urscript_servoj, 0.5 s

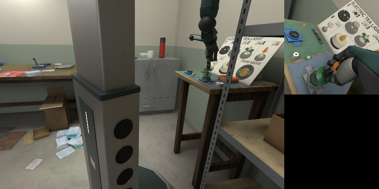R joints 2 76 101 -35 0, 565 2 903, 0 0 -100, 100 -3 0, 0, tips 5 36 123, 26 56 126, 6 45 78. Torso joints 936. Base. Camera -270 -431 1034, 58 73 -36, 79 -61 2
servoj([0.0271, 1.3309, 1.7666, -0.6022, 0.0002])
rq_move(255)
set_thumb([0.005, 0.036, 0.123])
set_index([0.026, 0.056, 0.126])
set_middle([0.006, 0.045, 0.078])
set_torso([0.936])
set_base([0.000, 0.000, 0.0000])

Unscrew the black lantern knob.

servoj([0.0275, 1.3312, 1.7659, -0.6008, -0.0010])
rq_move(223)
set_thumb([0.011, 0.026, 0.124])
set_index([0.021, 0.064, 0.125])
set_base([0.000, 0.000, 0.0004])
